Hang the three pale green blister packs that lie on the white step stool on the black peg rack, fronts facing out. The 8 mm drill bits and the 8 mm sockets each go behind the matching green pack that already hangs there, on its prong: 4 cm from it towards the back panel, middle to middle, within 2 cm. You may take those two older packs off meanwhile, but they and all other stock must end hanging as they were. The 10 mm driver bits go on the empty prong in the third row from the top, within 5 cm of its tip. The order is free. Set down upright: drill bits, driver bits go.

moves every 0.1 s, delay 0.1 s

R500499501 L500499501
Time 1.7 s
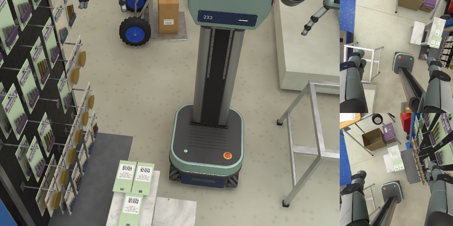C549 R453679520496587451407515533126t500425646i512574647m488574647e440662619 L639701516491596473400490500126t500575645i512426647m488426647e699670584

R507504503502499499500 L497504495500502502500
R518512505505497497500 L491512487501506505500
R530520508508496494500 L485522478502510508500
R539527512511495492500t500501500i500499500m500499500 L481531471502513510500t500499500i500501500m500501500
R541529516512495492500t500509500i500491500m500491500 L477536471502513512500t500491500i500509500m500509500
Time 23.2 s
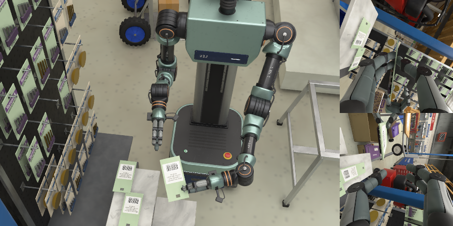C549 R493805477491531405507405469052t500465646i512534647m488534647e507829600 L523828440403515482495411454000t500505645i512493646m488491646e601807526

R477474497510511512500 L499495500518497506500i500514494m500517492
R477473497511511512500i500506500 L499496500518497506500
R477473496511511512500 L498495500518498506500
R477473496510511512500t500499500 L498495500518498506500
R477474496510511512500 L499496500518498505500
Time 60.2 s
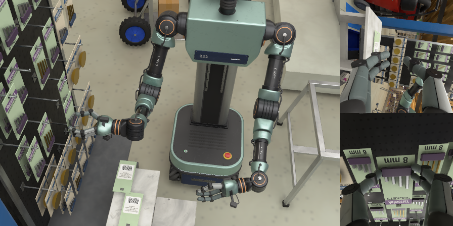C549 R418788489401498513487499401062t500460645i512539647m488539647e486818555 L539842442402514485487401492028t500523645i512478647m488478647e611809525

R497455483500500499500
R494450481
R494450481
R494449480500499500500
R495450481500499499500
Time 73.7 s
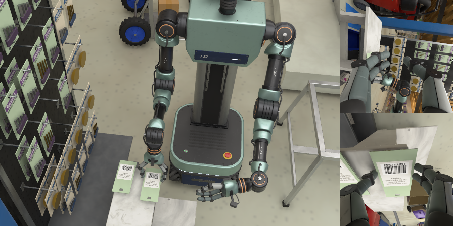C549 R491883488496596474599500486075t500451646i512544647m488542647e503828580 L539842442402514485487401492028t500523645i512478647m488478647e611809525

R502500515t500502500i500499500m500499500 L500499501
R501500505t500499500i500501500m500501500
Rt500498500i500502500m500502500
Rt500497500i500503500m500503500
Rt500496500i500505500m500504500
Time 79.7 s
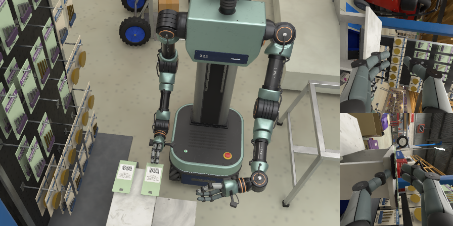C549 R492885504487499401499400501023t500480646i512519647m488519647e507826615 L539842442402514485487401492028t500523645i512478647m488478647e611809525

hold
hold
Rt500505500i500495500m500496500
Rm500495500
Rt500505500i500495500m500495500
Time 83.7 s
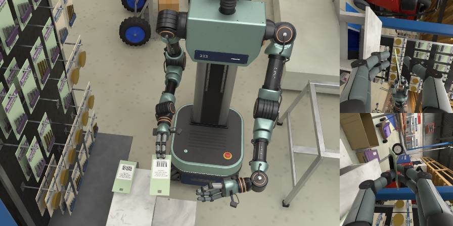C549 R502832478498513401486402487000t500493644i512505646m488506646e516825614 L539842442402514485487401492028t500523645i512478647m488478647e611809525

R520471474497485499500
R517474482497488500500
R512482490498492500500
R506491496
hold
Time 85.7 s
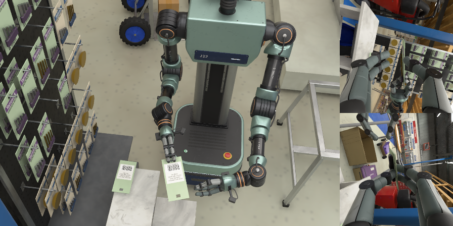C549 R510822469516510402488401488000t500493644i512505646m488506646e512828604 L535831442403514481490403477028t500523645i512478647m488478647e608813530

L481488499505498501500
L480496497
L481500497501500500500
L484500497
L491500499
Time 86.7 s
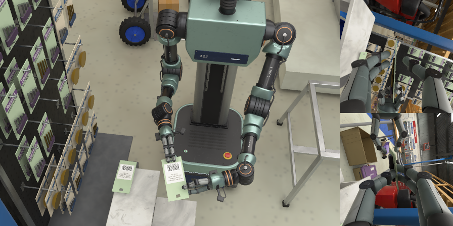C549 R510822469516510402487401488000t500493644i512505646m488506646e512828604 L525829440403514480492404472023t500520645i512481647m488480647e602809528

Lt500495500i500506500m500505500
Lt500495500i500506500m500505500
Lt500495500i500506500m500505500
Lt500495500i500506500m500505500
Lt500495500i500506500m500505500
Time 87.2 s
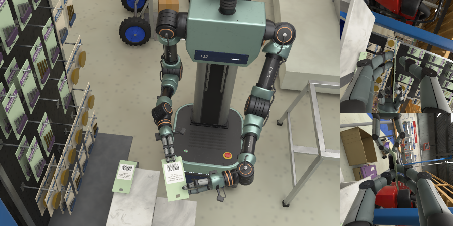C549 R510822469516510402487401488000t500493644i512505646m488506646e512828604 L525829440403514480492404472008t500513645i512489647m488487647e602809528

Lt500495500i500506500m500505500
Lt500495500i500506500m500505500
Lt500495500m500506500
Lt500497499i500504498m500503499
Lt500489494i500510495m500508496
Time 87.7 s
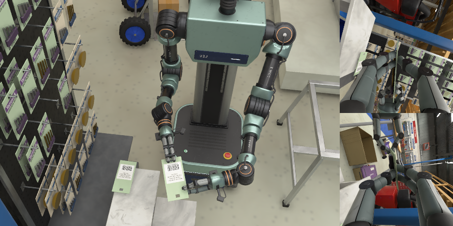C549 R510822469516510402488401488000t500493644i512505646m488506646e512828604 L525829440403514480492405472000t500509646i512493648m488493647e602809528

Lt500482489i500516491m500513492
Lt500480488i500517491m500514492
Rt500514493i500489495m500489495 Lt500480489i500517491m500515493
Rt500505498i500496499m500496499
Rt500499500i500501500m500501500
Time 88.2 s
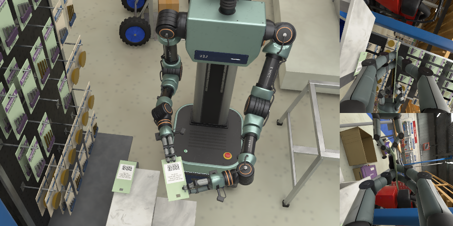C549 R510822469516510402488401488000t500492644i512506646m488507646e512828604 L525829440403514480492405472000t500507645i512494647m488494646e602809528

Rt500498500i500502500m500502500
Rt500497499i500503499m500503499
Rt500496500i500504500m500504500
Rt500486500i500514500m500512500
Rt500480501i500517501m500515501
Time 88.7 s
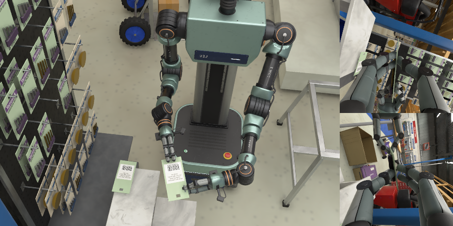C549 R510822469516510402488401488005t500488644i512509646m488511646e512828604 L525829440403514480492405472000t500507645i512495647m488494646e602809528

Rt500479500
Rt500488500m500508500
Rt500499500
Rt500505501m500502500
hold
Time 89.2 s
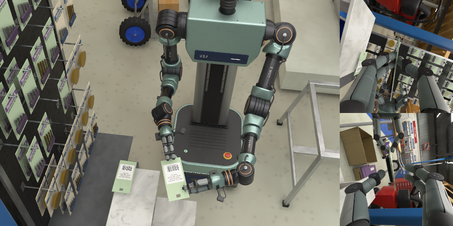C549 R510822469516510402487401488038t500470645i512525647m488525646e512828604 L525829440403514480491404472000t500507645i512495646m488493646e602809528

hold
R500499503
R498498512
R495496523
R491494526501501502500
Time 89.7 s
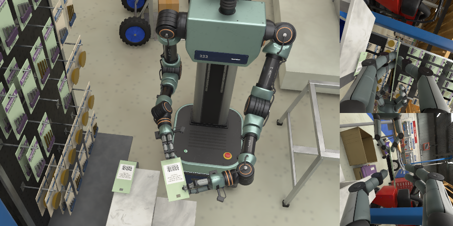C549 R509822472516510402487401488035t500473646i512525647m488525647e511828606 L525829440403514480492404472000t500507645i512495646m488493646e602809528

R488493522503504504500
R485493511506506507500
R482493502508507509500 L500499500501500501500
R479492497509509510500 L500498500505499502500
R477491496509510511500t500497500i500504500m500504500 L500497500509498503500
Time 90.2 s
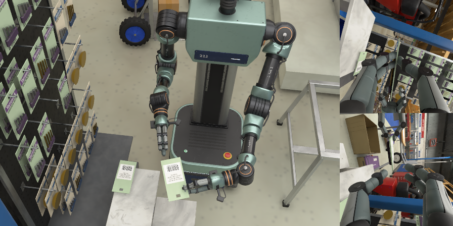C549 R500819478504522403498403478035t500473646i512525647m488525647e505827612 L525829440403514480493405469000t500507645i512495646m488493646e602809528

R476490496510511512500t500488500i500512500m500512500 L499496501513498504500
R475490496510511512500t500480500i500520500m500520500 L498496501517498505500
R475490496510511512500i500518500m500518500 L498495500518498506500
R476491496510511512500 L499495500518498506500
R477491496510511512500 L499495500518498506500
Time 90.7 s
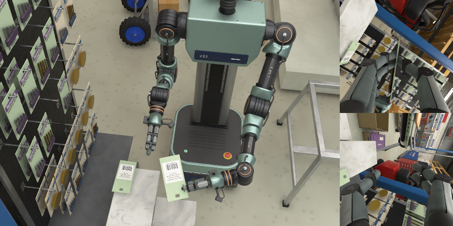C549 R486815476479538410513410459074t500454646i512545647m488545647e507829599 L524827440403511480502418443000t500507645i512495646m488493646e602808527

R477491496510511512500 L498496500518498506500
R476491496510511512500 L498496500518498506500
R476491495510511512500 L499496500518498506500i500516493m500516492
R477492496510510512500 L499495500518499506500
R477491496510510512500 L499495500518499506500
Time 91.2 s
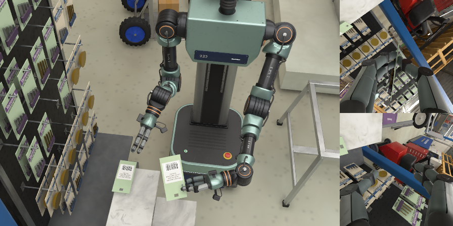C549 R473811474456545423521421442077t500453646i512546647m488547647e510829586 L523826439402508480512440421000t500507645i512495647m488493646e601808527

R476491496510511511500 L499496501518499505500
R476492496510511511500 L498496501518499505500
R477492495510511512500 L498496500517499506500
R477492495510510512500 L499495500517499506500
R476491495510510512500 L499495500518499505500
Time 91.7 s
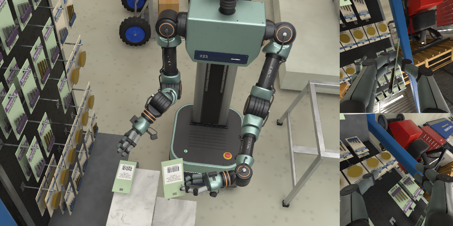C549 R458807471431546444523441423077t500453646i512546647m488547647e510825568 L522824439402504480519475405000t500507645i512495647m488493646e601806526

R476491496510510512500 L499495500518499505500
R476492496509511512500 L499496500518499506500
R476492496509511512500 L499496500518500506500
R476492496510510511500 L499496500518500506500
R475492495510510511500 L499495500518500506500
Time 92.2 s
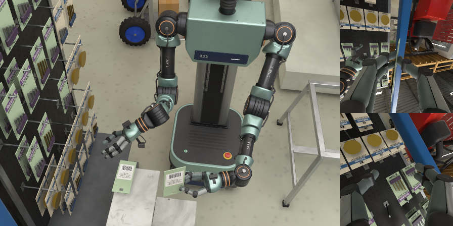C549 R444803469413537467517461410077t500453646i512546647m488547647e505821557 L521822438402501480520510403000t500507645i512495647m488493646e601806525

R476492495510510512500 L499496501518500506500
R476493496510510512500 L499495501518500505500
R476493496509510512500 L499495500518500505500
R476492496509510512500 L499496500518500506500
R475492496510510511500 L499496500518500506500
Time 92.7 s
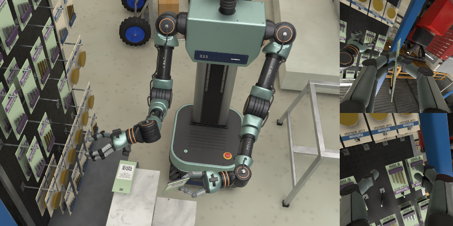C549 R431799467403520490506481402077t500453646i512546647m488547647e498815546 L520821438402498479518544412000t500507645i512495647m488494646e600805524

R475493496510510511500 L499495500517500506500
R476493496510510511500 L499495500517500506500
R478493496509509511500 L499496500518500506500t500481490i500517491
R482494497507508509500 L500495500517501505500
R487495498505506506500 L500495501516501505500
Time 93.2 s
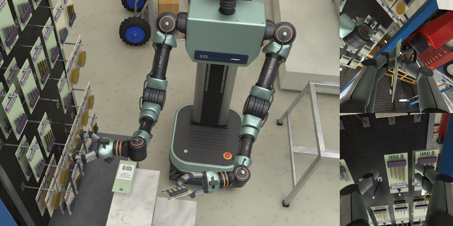C549 R419796465400502509491497400077t500453646i512546647m488547647e492807538 L519820437403495478512570429000t500507645i512494647m488494646e600804524

R493496500 L500496501514501505500
R498497501501500501500 L500497501510500504500
L501497501505500502500
hold
hold
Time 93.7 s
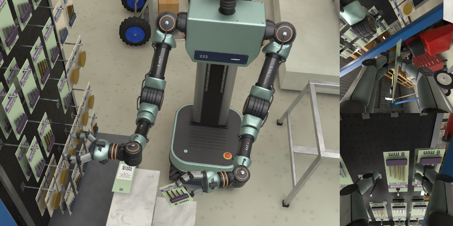C549 R416795464401498512488500401077t500453646i512546647m488547647e490803535 L519818437403493478507582444000t500507645i512495647m488494646e599804524

R501499501
hold
hold
R502498501
hold
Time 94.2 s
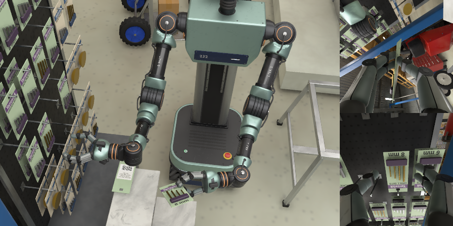C549 R416795464401498512488500401077t500453646i512546647m488547647e490804535 L519819437403493478507582444000t500507645i512495647m488494646e600804524

hold
R501498502
hold
hold
R488498502
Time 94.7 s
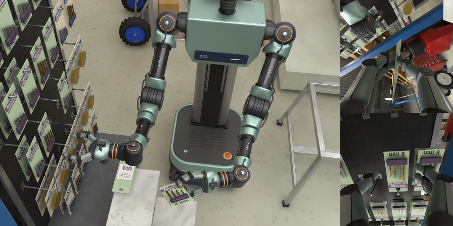C549 R416795465401498512488500401077t500453646i512546647m488547647e490804535 L519819437403493478507582444000t500507645i512495647m488494646e600804524

R475497503499501500500
R469497504
R470498505499500500500
R474497505
R481497504
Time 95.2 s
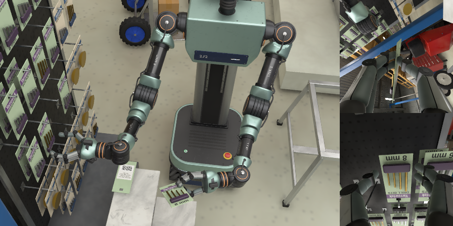C549 R401794466401498513487499401077t500453646i512546647m488547647e481800535 L519819437403493478507582444000t500507645i512495647m488494646e600804524

R490498502
hold
hold
Rt500504500i500496500m500496500
Rt500505500m500495500
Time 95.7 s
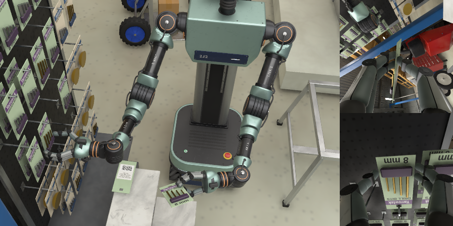C549 R399794466401498513487499401076t500453646i512546647m488547647e479800535 L519819437403493478507582444000t500507645i512495647m488494646e600804524

Ri500496500
Rt500504500i500495500m500495500
Rt500504500i500495500m500495500
Rt500504500i500495500m500495500
Rt500499500i500495500m500500499
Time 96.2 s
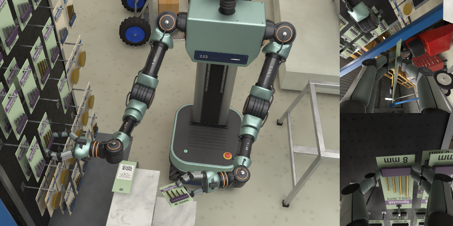C549 R399794466401498513487499401065t500458646i512540647m488541647e479800535 L519819437403493478507582444000t500507645i512495647m488494646e600804524

Rt500504499i500498499m500497499 Li500518490
Rt500509499i500495499m500494500
Rt500513498i500493499m500492500
Ri500492499
Rt500512498i500490499m500490499
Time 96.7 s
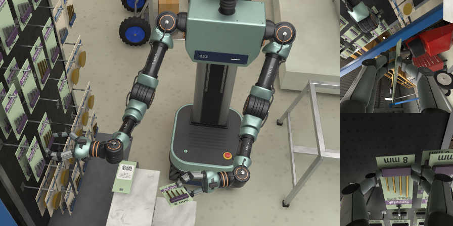C549 R399794466401498513487499401062t500460645i512540647m488540647e479800535 L519819437403493478507582444000t500507645i512495647m488494646e600804524

hold
R501495501
R501493501
R501493501
hold
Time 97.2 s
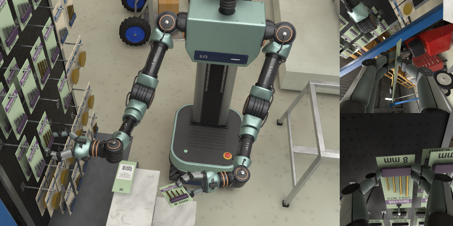C549 R399793466401498513487499401062t500460645i512539647m488540646e479799535 L519819437403493478507582444000t500507645i512495647m488494646e600804524

hold
hold
R503498501
R506498501
R510498501 L501498501
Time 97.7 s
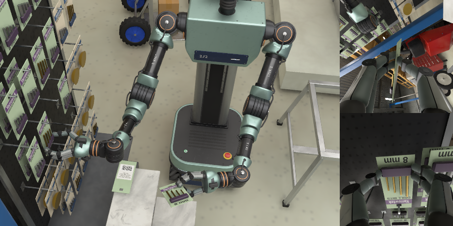C549 R400792466401498513487499401062t500460645i512539647m488540646e480800535 L519819437403493478507582444000t500507645i512495647m488494646e600804524

R512498500
R512498500
R513498500
R513498500
R514498499
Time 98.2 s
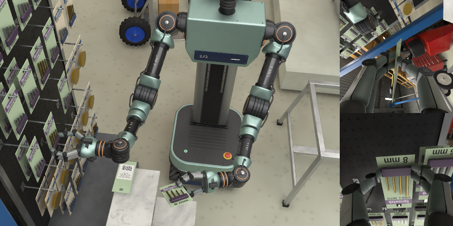C549 R405792466401498513487499401062t500460645i512539647m488540646e482801535 L519818437403493478507582444000t500507645i512495647m488494646e600804524

R518498499
R524498499
R521498505
R514499514
R505500528500500500500
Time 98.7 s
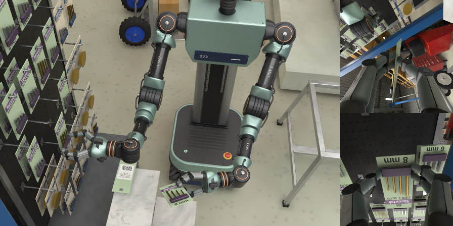C549 R415792467401498513487499401062t500460645i512539647m488540646e488805537 L519819437403493478507582444000t500507645i512495647m488494646e600804524

R500499539500500499500
R498499546500500499500
R498499545500500499500
R499500537
R499499525500500500500
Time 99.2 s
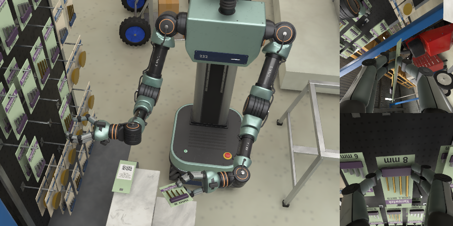C549 R414793487401500512488499401062t500460645i512539647m488540646e485816553 L519818437403493478507582444000t500507645i512495647m488494646e600804523

R500499514
hold
hold
hold
R499498501
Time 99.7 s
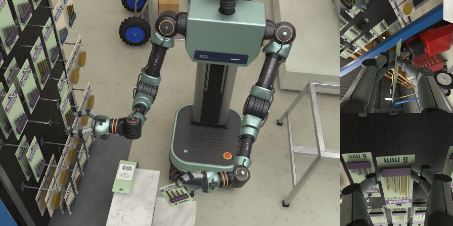C549 R414793492401500512488499401062t500460645i512539647m488540646e483819560 L519818437403493478507582444000t500507645i512495647m488494646e600804523

R495497501499501500500
R492497501
R490498502
R489499503
R489499503
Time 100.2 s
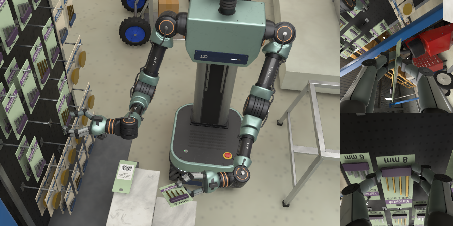C549 R409793492401500513487499401062t500460645i512539647m488540646e479817560 L519818437403493478507582444000t500507645i512495647m488494646e600804523

R489498502
R490498502
R494498502
hold
hold
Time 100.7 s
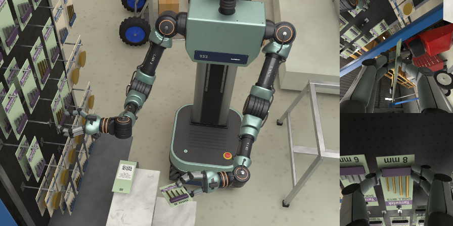C549 R405793493401500513487499401062t500460645i512539647m488539646e475816561 L519819437403493478507582444000t500507645i512495647m488494646e600804523

hold
hold
R499500501500499500500
R496501502500499499500
R495501502500499499500
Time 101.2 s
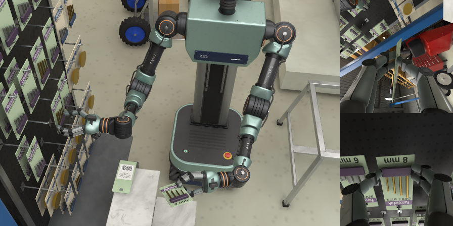C549 R404793493401501512488499401062t500460645i512539647m488539646e474816561 L519818437403493478507582444000t500507645i512495647m488494646e600804523

R496500502500499499500t500509499i500493499m500493499
Rt500503500i500498500m500498500
Rt500499500i500501500m500501500
Rt500498500i500502500m500502500
Rt500497500i500503500m500503500
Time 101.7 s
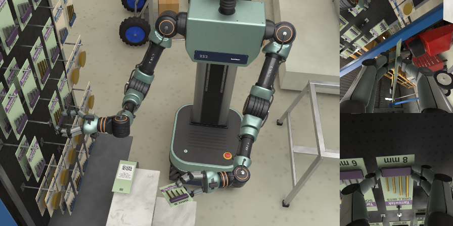C549 R403794493401502511489499401065t500458645i512541647m488541646e473816562 L519818437403493478507582444000t500507645i512495647m488494646e600804523

Rt500498500
Rt500496500i500504500m500504500
Rt500495500i500505500m500504500
Rt500496500i500504500
hold
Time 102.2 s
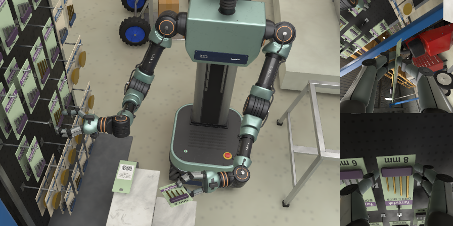C549 R403794493401502511489499401075t500453645i512546647m488545646e473816562 L519818437403493478507582444000t500507645i512495647m488494646e600804523

hold
hold
R514498500
R528498497499500499500
R533499492494500496500
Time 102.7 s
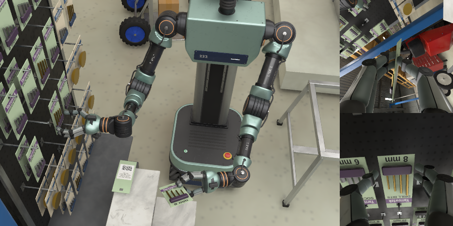C549 R409794492401503511489499401077t500453645i512546647m488546646e477817561 L519818437403493478507582444000t500507645i512495647m488494646e600804523

R530500488489501493500
R527500486486501490500
R525499484484501489500
R525498483484501489500 Lt500482491i500519490m500514493
R526497483484500489500
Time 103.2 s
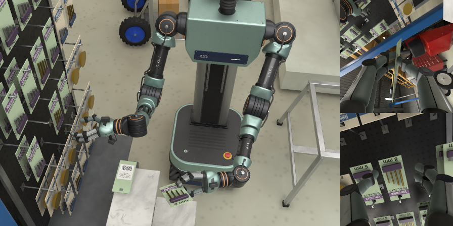C549 R422795485403520509486478403077t500453645i512546647m488546646e487816553 L519818437403493478507582444000t500507645i512495647m488494646e600804523

R527496482484500489500
R528494482485501489500
R530492481485501489500
R532491481485500488500
R534490481485500488500
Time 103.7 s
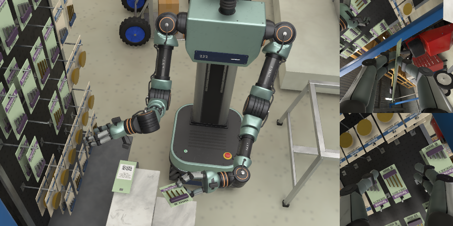C549 R439793473410544500477454414077t500453645i512546647m488546646e500810540 L519819437403493478507582444000t500508645i512495647m488494646e600804523

R534489482486500488500
R533488481486500487500
R534488479485500487500
R533489479486500487500
R534489479486499487500
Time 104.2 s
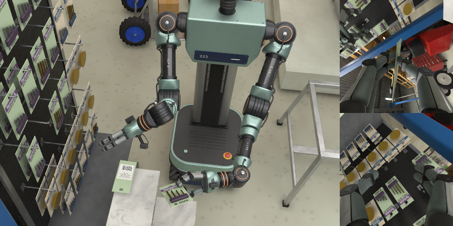C549 R457788462423562486464439429077t500453645i512546647m488546646e510802531 L519818437403493478507582444000t500508645i512495647m488494646e600804523

R533489479487499487500
R533491478487499486500
R532492478487499485500
R532493478487499485500
R530494479489499485500
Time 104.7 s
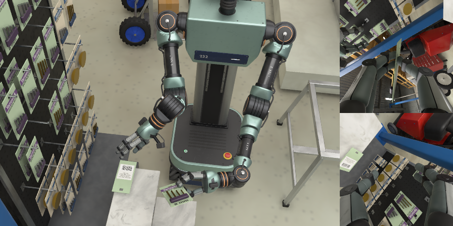C549 R473784450439573471450435442077t500453645i512546647m488546646e514795527 L519818437403493478507582444000t500508645i512495647m488494646e600804524

R529496479489500484500
R528497479490500483500
R527500479491500483500
R525502481492501483500
R524503482493502482500
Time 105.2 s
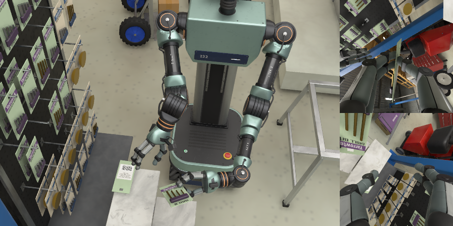C549 R490784437464582456430445455077t500453645i512546647m488546646e515788522 L519818437403493478507582444000t500508645i512495647m488494646e600804524

R522504484494502482500
R521505485494503482500
R520505487495503481500
R520504489497503481500
R519503490498504482500
